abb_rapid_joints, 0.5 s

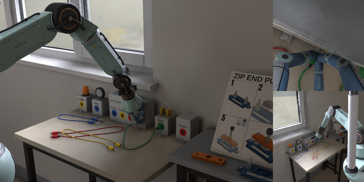R joints 7 54 83 40 14 45, 660 -49 49, 43 9 -90, 5 -100 -8, 4, tips 0 -12 142, 0 6 144, -9 6 143. Torso joints 286. Base. Camera -389 -1087 653, 68 67 -30, 70 -72 -3
MoveAbsJ [7.0,54.1,82.7,39.8,14.3,44.5], vmax, fine, tool0;
g_MoveTo 3.6;
Set_thumb [0.0,-12.1,141.8];
Set_index [-0.2,6.0,144.1];
Set_middle [-9.3,6.4,143.2];
Set_torso [286.2];
Set_base [0.0,0.0,0.0];

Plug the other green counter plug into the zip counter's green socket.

MoveAbsJ [7.0,53.9,83.3,41.7,13.6,42.6], vmax, fine, tool0;
g_MoveTo 9.3;
Set_thumb [0.0,-16.5,142.2];
Set_index [3.7,8.3,144.5];
Set_middle [-12.2,8.0,143.5];
Set_base [0.5,0.1,0.0];
